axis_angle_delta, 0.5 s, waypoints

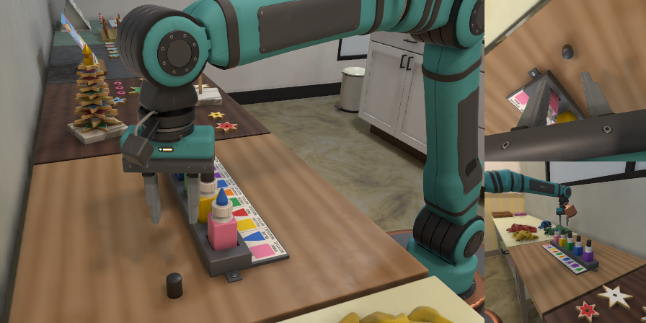R 747 338 138, -1 0 -100, 99 -12 -1, 40. Base. Camera 717 821 454, -11 -89 -44, -99 12 2

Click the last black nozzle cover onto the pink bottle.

position: 0.8 0.7 -10.3; rotation: 0.00 -0.02 1.00 22.0
base: 0.0 0.0 0.0
